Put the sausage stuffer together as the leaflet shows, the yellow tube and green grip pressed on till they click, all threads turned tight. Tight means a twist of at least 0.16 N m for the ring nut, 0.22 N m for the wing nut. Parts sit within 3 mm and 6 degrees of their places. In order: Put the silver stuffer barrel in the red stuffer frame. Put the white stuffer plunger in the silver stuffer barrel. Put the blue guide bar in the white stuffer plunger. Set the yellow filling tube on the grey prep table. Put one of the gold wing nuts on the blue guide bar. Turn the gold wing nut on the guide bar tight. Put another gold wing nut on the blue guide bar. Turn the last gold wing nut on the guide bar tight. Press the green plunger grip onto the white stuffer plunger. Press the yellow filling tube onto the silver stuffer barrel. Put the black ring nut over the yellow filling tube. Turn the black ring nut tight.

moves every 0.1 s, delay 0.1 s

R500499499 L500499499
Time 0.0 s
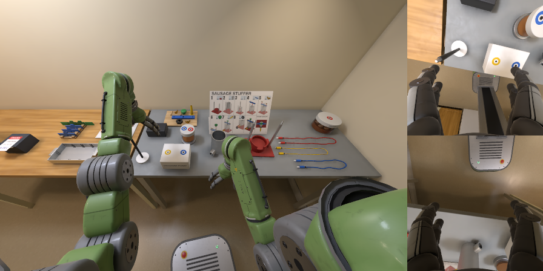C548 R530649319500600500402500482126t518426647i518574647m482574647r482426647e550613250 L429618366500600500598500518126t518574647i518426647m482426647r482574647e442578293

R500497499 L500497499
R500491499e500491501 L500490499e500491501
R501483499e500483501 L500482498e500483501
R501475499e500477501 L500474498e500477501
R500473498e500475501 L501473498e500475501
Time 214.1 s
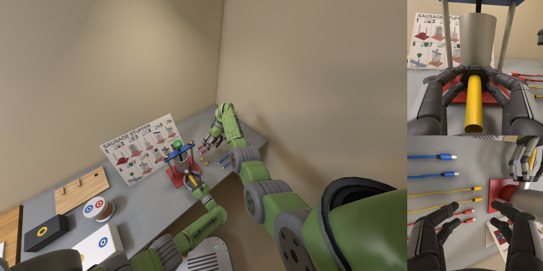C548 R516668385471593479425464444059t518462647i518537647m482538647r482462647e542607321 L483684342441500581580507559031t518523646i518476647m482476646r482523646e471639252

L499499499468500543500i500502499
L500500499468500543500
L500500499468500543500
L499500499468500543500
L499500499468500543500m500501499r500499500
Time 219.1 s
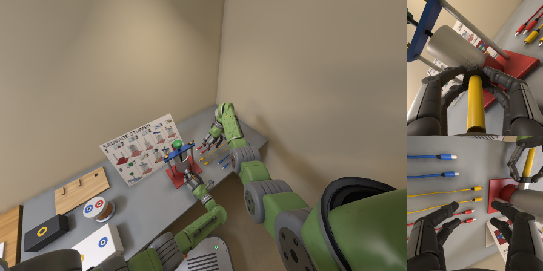C548 R516668385471593479425464444059t518462647i518537647m482538647r482462647e542607321 L483684342441500581540587529030t519521645i518475646m482480645r482527646e472637253

L499500498468499543500t500495498i500513496m500507498r500487496
L498500498468500542500t500499500i500503500m500501500r500498500
L498500498473500536500t500501500i500499500m500499500r500501500
L499500498486500520500t500502500m500499500r500502500
L499500499496500506500t500503500i500499500m500499500r500502500
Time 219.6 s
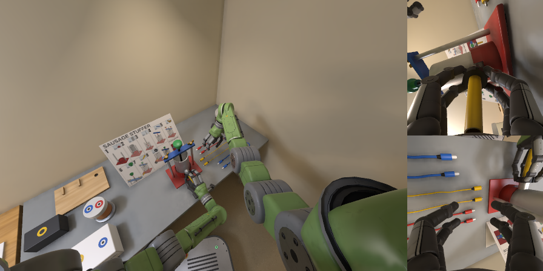C548 R516667385471593479425464444059t518462647i518537647m482538647r482462647e542607321 L483684342441500581467591476033t519521645i518473646m482478645r482528646e473634254

Lt500503500i500499500m500498500r500503500
Lt499508501i500495500m500492500r500506500
L499499499500500500500t499510502i500495500m500490501r500504501
Lt499509501i500495500m500489501r500502500
L500499499t500503501i500499500m500493501
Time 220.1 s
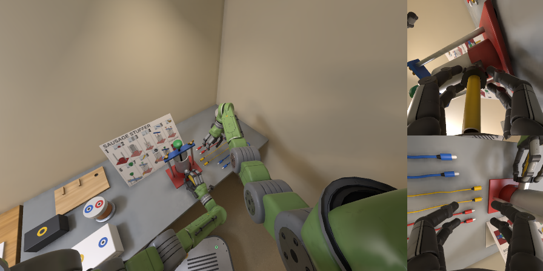C548 R516668385471593479425464444059t518462647i518537647m482538647r482462647e542607321 L482684342441500581462588473046t519530646i518468646m482471646r482533646e474634254

Lm500499500
L500499498510500486500i500501500
L500499499524500467500m500502500
Re500500501 L500499499533500455500e500503500
L500499499536500453500
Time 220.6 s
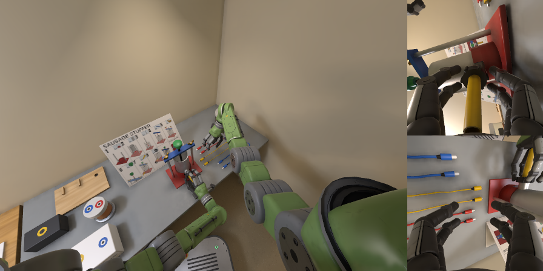C548 R516667385471593479425464444059t518462647i518537647m482538647r482462647e542607321 L483684342441500581483598488051t519533647i518466646m482466646r482533646e473635253

L499499499536500452500
L499499499535500452500
L499499499535500453500
L500499499536500453500
L499499499536500452500
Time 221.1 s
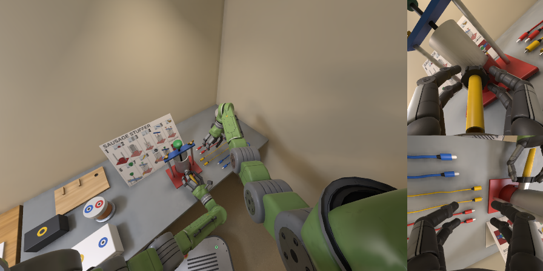C548 R516668385471593479425464444059t518462647i518537647m482538647r482462647e542607321 L483684342441500581562564545050t519533647i518466646m482467646r482533646e472637252

L499499499535500452500
L499499498535500452500
L499499498536500453500t500498499i500501500m500501500
L499499498536500452500i500503500m500502500r500498500
L499499499535500452500t500493499i500510499m500509499r500491499
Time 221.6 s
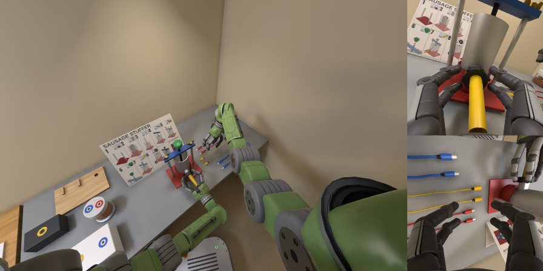C548 R516668385471593479425464444059t518462647i518537647m482538647r482462647e542607321 L483684342441500581574461554050t519532647i518467646m482467646r482533646e470640251

L499500499535500452500t500498500i500503500m500503500r500497500
L500499499535500453500t500496500i500505500m500505500
L499499499525500466500t500499500m500503500r500497500
Re500494502 L499499499512500485500t500492498i500512497m500513497r500487497e499502500
Lt500487496i500521493m500521493r500478493
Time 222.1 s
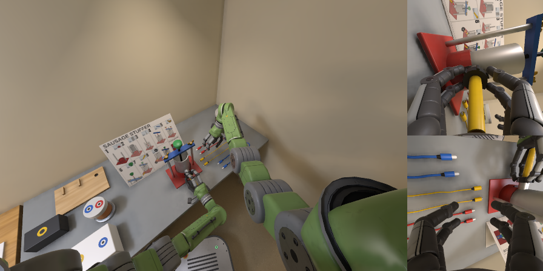C548 R516668385471593479425464444059t518462647i518537647m482538647r482462647e542607321 L482684342441500581514402511038t519527646i518473646m482472646r482530646e469641250

Lt500485495i500524491m500522492r500476492
Lt500491497i500519493m500518493r500480493
Lt500498500i500512497m500511497r500486497
L500499499491500512500
L500499499479500528500i500513496r500486496
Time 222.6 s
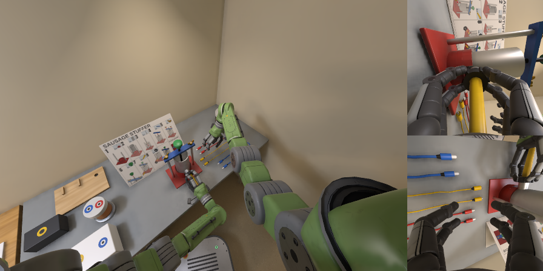C548 R516667385471593479425464444059t518462647i518537647m482538647r482462647e542606321 L482684342441500581513401509027t519520644i518477645m482477645r482525645e469641250

L500499499472500537500t500497499m500512497
L500499499470500540500t500495498i500516494m500515495r500482494
L500499499470500541500t500493497i500518493m500517494r500480493
L500500499470500541500t500491497i500519493m500518493r500478492
L500501499470500540500
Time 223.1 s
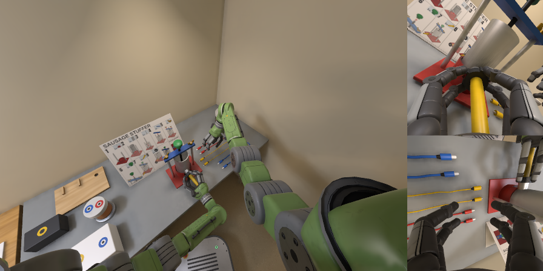C548 R516667385471593479425464444059t518462647i518537647m482538647r482462647e542606321 L483683342441500581569448550026t519520644i518478645m482478645r482525646e470640251

L500501499470500540500t500492497m500517494
L499502498470500541500
L499502498470500541500
L499503498469499541500
L498503498470499540500
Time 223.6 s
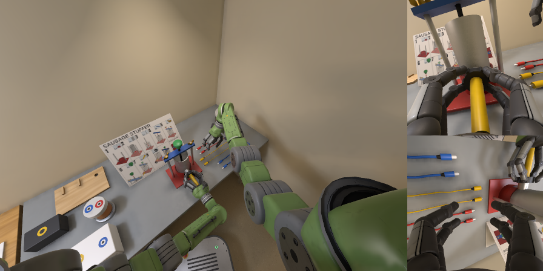C548 R516667385471593479425464444059t518462647i518537647m482538647r482462647e542606321 L483683343441500581575536555026t519520644i518478645m482478645r482525645e471639252

L498503497478500529500
L497503496490500513500
hold
hold
L499499499
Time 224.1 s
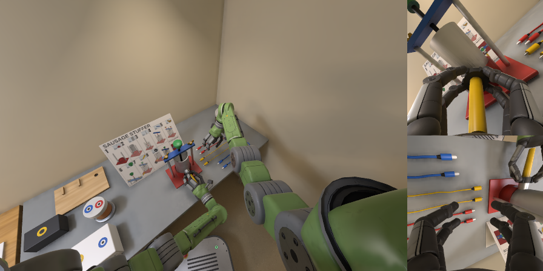C548 R516667385471593479425464444059t518462647i518537647m482538647r482462647e542606321 L483683343441500581557571542026t519520644i518478645m482478645r482525645e471638252

hold
hold
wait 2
L499501498t500496498i500510497m500509497r500489497
L498502497t500499500i500501500m500501500r500499500
L497503496t500501500i500499500m500499500r500501500
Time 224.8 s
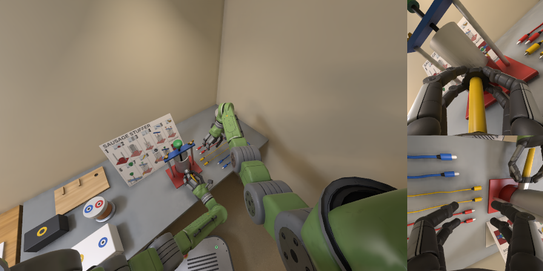C548 R516667385471593479425464444059t518462647i518537647m482538647r482462647e542606321 L483683343441500581557571542027t519520644i518477645m482478645r482525645e471638252

Lt500502500i500499500m500499500r500501500
Lt500502500i500499500m500499500r500502500
Lt500502500i500498500m500498500r500503500
Lt500508501i500493500m500493500r500506500
Lt499511502m500493501r500505501
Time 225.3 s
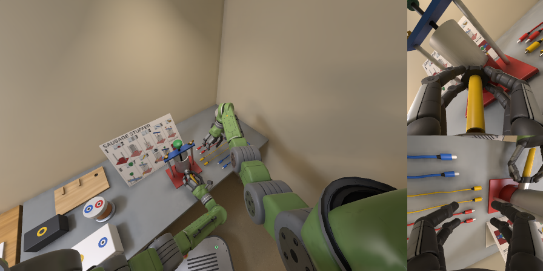C548 R516667385471593479425464444059t518462647i518537647m482538647r482462647e542606321 L483684342441500581557571542033t519524645i518474646m482475645r482528646e471638252

Lt499511502i500494501m500494501
Lt500504501
hold
Lm500499500
L500499499506500492500t500499500m500499500
L500499499517500477500
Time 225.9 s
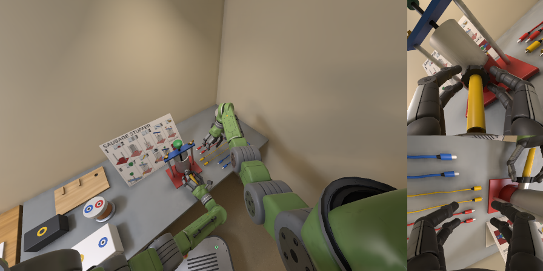C548 R516667385471593479425464444059t518462647i518537647m482538647r482462647e542606321 L483684342441500581557571542050t519534647i518468647m482468646r482532646e471638252

L499499499525500466500
L499499498528500462500
L499499498529500462500t500498500i500503500m500502500r500498500
L499499499529500462500t500492499i500511498m500510498r500489498
L499499499529500462500t500495500i500505500m500504500r500495500
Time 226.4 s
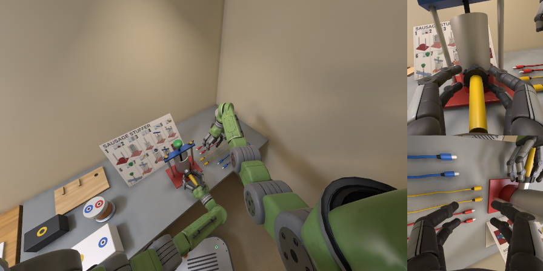C548 R516667385471593479425464444059t518462647i518537647m482538647r482462647e542606321 L483683342441500581580508559049t519533647i518468647m482468646r482532647e470639251

L499499499528500462500t500495500i500505500m500504500r500501500
L499500498522500470500t500493500i500503501m500506501
L499499499511500485500t500498500i500504500m500509500
L499500499503500496500t500501500i500505500m500498500
L499500499i500505500m500496500
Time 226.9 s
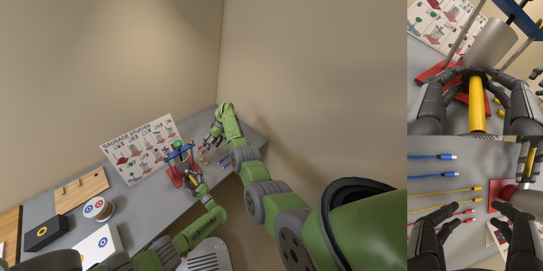C548 R516667385471593479425464444059t518462647i518537647m482538647r482462647e542606321 L483683342441500581567443549033t519526647i518477647m482476647r482530646e470640251

Lt500495499i500504499m500505499r500496500
Lt500488497i500511496m500516496r500487497
Lt500488497i500512496m500517496r500486497
Lt500491497m500511497r500491498
L500499498494500508500t500490497i500513495m500512496r500491498
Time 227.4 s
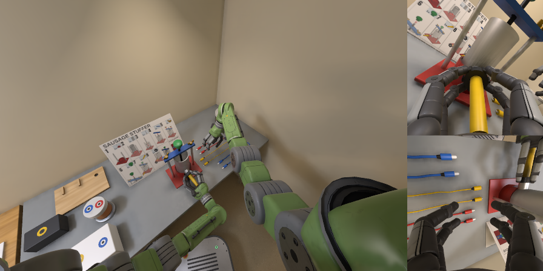C548 R516667385471593479425464444059t518462647i518537647m482538647r482462647e542606321 L482684342441500581566443549027t519524646i518481646m482480646r482525645e470640251

L500499499483500523500t500488496i500516494m500515495r500489497
L500498499481500526500i500517493m500515494r500487496
L500498498490500515500t499487495i500519492m500517493r500485495
Lt499488496i500517493m500514494r500488496
L500499498500500500500t500487496i500519493m500516494r500485496
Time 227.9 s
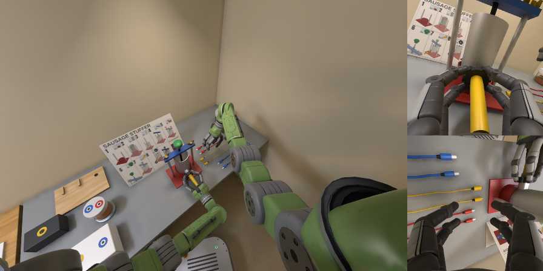C548 R516667385471593479425464444059t518462647i518537647m482538647r482462647e542606321 L482684342441500581578475557026t519523646i518481646m482481645r482524645e470640251

Lt500485495i500521491m500519493r500483495
Lt500484494i500522490m500520492r500482494
Lt500486495i500520492m500518493r500484495
L500499499499500502500t500484495i500522491m500520492r500482494
L500499499496500505500
L500499498494500507500
L500499499494500508500
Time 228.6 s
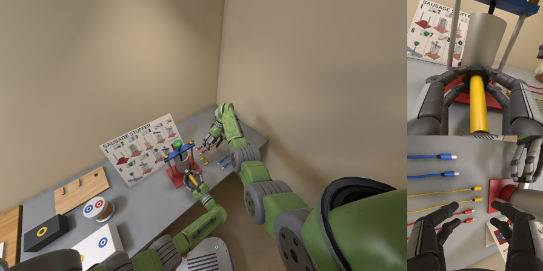C548 R516667385471593479425464444059t518462647i518537647m482538647r482462647e542606321 L483684342441500581579479558025t519523646i518481645m482481645r482523645e470640251

L500499499494500509500
L500499498494500509500
L500499498494500508500
L500499499495500507500
L500499499496500505500
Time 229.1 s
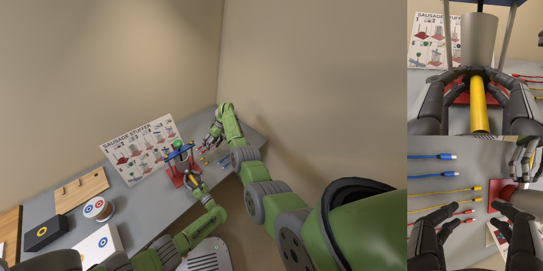C548 R516667385471593479425464444059t518462647i518537647m482538647r482462647e542606321 L483684342441500581581498559025t519523646i518481646m482482645r482524645e470640251

hold
hold
L500499498498500503500
L500499498497500505500
hold
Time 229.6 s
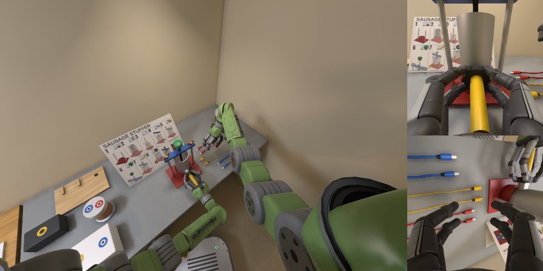C548 R516667385471593479425464444059t518462647i518537647m482538647r482462647e542606321 L482683342441500581581504559025t519523646i518481646m482482645r482524645e470640251

hold
L500499499497500504500
L500499499495500507500
L500499498496500505500
hold
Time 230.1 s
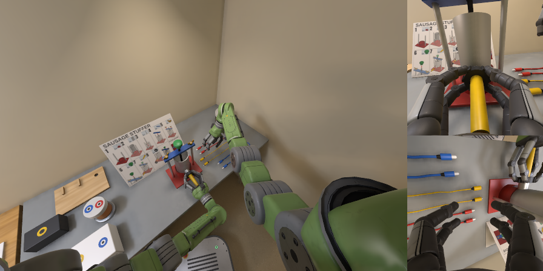C548 R516667385471593479425464444059t518462647i518537647m482538647r482462647e542606321 L483683342441500581580513558025t519522646i518481646m482482645r482524645e470639251

hold
L500499498497500504500
L500499499495500507500
L500499499495500507500
L500499498495500507500
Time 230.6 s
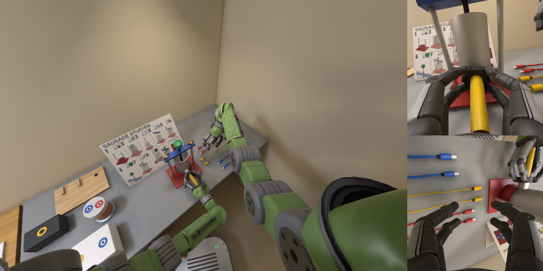C548 R516667385471593479425464444059t518462647i518537647m482538647r482462647e542606321 L483683342441500581579520558025t519522646i518481646m482482645r482524645e470639251

L500500498495500507500
L500500499495500506500
L500500499497500505500t499485494i501521491m501519492r501481493
L500500498498500503500
L500499499500500500500
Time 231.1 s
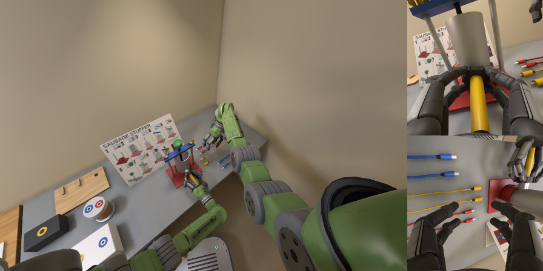C548 R516667385471593479425464444059t518462647i518537647m482538647r482462647e542606321 L483683342441500581577530556025t520522646i518481646m482482645r482524645e471639251

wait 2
Li501522491m501519492r501481493
hold
Lt499484494i501524490m501520492r501479493
L499500499500500500500t499472486i501539477m501536479r501464481
L498500498501500499500t499462477i501550462m501547465r501451467
Li501550462m501547465r501451467
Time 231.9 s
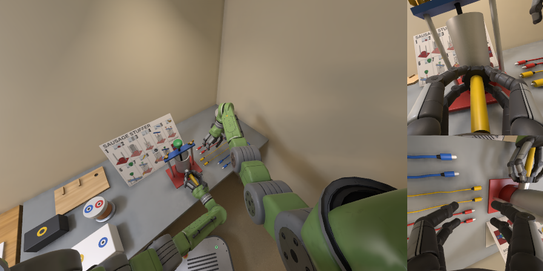C548 R516667385471593479425464444059t518462647i518537647m482538647r482462647e542606321 L483683342441500581577528557024t519522646i518481645m482482645r482523645e471639251

Lt499465480i501547468m501544470r501455473
Lt499483494i500524490m500523490r500478492
Lt500501500i500501500m500501500r500501500
Lt500502500i500499500m500499500r500501500
Lt500502500m500499500r500501500
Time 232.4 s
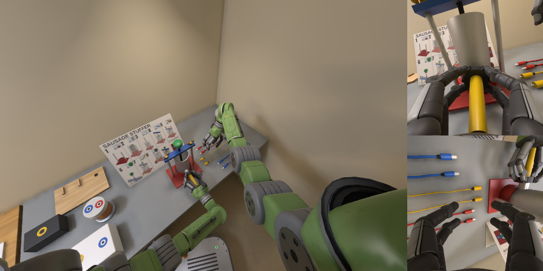C548 R516667385471593479425464444059t518462647i518537647m482538647r482462647e542606321 L482683342441499581578527557026t519522646i518481646m482482645r482524645e470639251

Lt500502500i500499500m500498500r500501500
Lt500503500i500498500m500497500r500502500
Lt499511500i500487500m500486500r500510500
L500499499500500500500t499511501i500484500m500483500r500513501
Lt499507500i500489500r500508501
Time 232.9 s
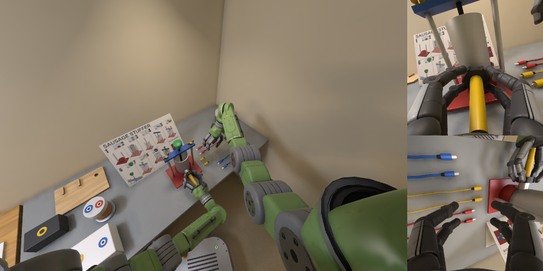C548 R516667385471593479425464444059t518462647i518537647m482538647r482462647e542606321 L482683342441499581578528557037t519528646i518475646m482476646r482529645e470639251

Lt500502501m500495501r500501501
L503499493i500500501
L509499485m500502500
L516499476i500501500
L522499469m500501500
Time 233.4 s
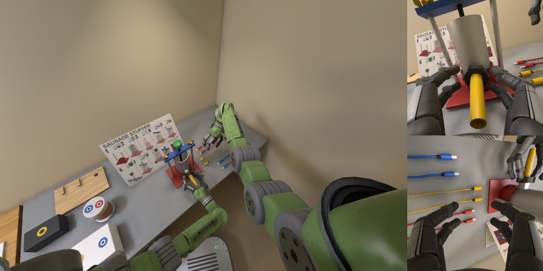C548 R516667385471593479425464444059t518462647i518537647m482538647r482462647e542606321 L484683339441500581578528557055t519535647i518464647m482464647r482535647e470639250

L524500466
L524499467
L519495473499500499500
L514490481498500498500
L509481487496499497500
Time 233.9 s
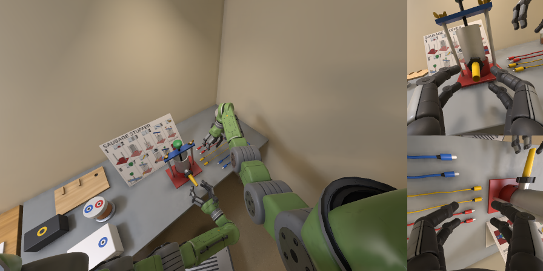C548 R516667385471593479425464444059t518462647i518537647m482538647r482462647e541606321 L496682324442500581578528556054t519535647i518465646m482465647r482535647e474639246

L506472491494499495500
L504466492492500494500
L504465492492500494500
L503471494494499496500
L503479496496499497500
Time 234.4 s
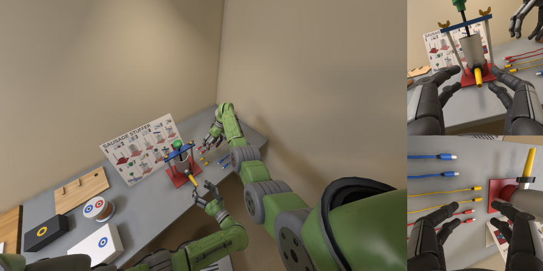C548 R516667385471593479425464444059t518462647i518537647m482538647r482462647e542606321 L500669318442516580581527553054t519535647i518465646m482465647r482535647e467637242

L502488497
hold
hold
L499499499500500500500
hold
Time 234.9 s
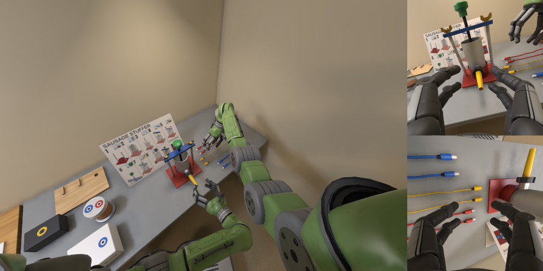C548 R516667385471593479425464444059t518462647i518537647m482538647r482462647e542606321 L501663317442520579581527552054t519535647i518465646m482465647r482535647e466636241

hold
hold
hold
hold
hold
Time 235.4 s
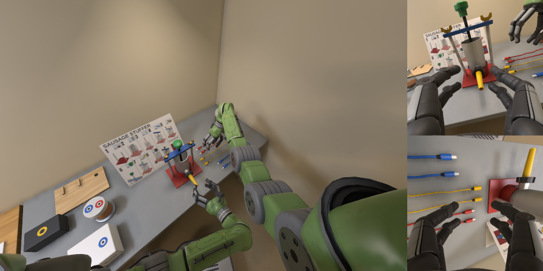C548 R516667385471593479425464444059t518462647i518537647m482538647r482462647e542606321 L501663318442521579581527552054t519535647i518465646m482465647r482535647e466636241

hold
hold
hold
hold
hold
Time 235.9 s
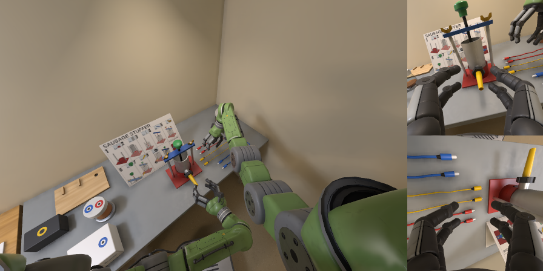C548 R516667385471593479425464444059t518462647i518537647m482538647r482462647e542606321 L501663318442521579581527552054t519535647i518465646m482465647r482535647e466636241

done
